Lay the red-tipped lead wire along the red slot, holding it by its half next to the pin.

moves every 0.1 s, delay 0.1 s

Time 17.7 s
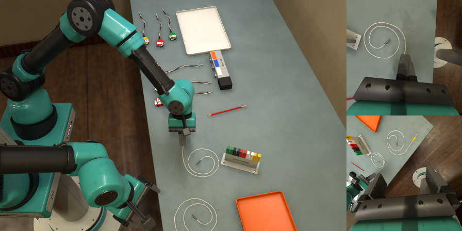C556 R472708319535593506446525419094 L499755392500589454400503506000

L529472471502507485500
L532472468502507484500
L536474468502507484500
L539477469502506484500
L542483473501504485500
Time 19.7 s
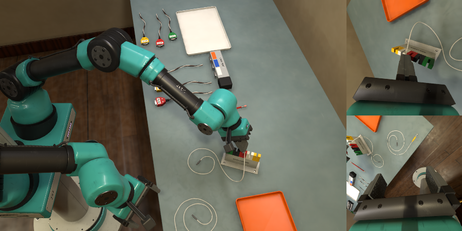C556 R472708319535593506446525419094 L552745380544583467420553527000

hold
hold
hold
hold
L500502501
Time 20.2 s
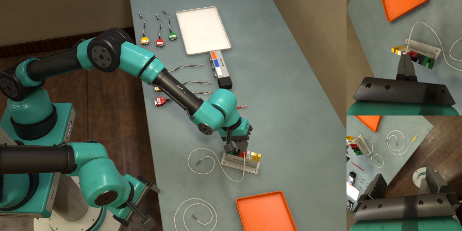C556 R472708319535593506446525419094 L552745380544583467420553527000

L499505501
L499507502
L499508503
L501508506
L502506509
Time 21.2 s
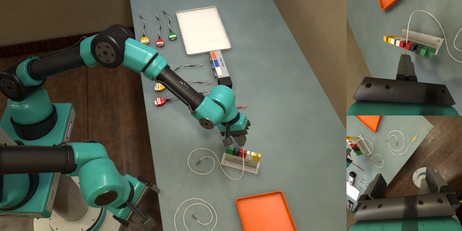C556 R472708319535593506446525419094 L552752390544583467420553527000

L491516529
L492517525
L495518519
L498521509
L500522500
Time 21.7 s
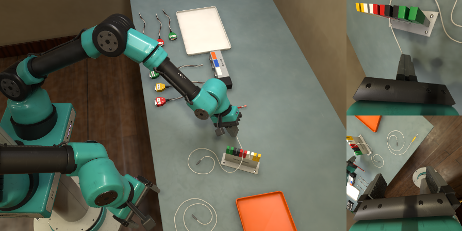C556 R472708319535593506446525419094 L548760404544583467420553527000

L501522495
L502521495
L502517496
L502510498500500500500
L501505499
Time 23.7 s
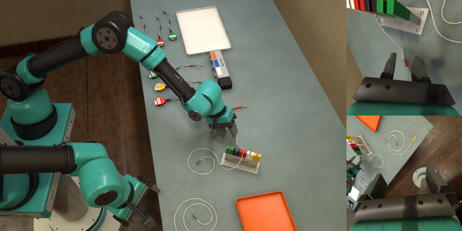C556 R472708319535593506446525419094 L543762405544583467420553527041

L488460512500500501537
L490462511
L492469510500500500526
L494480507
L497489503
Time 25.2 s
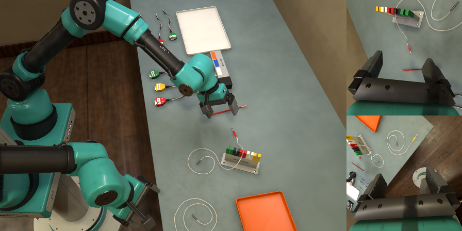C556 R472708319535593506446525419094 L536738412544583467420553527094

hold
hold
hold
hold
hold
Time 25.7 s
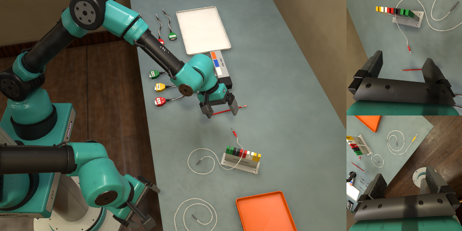C556 R472708319535593506446525419094 L536738412544583467420553527094

hold
hold
hold
hold
hold
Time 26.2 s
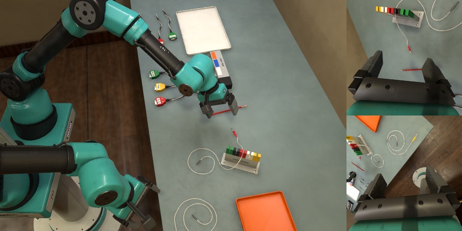C556 R472708319535593506446525419094 L536738412544583467420553527094

done
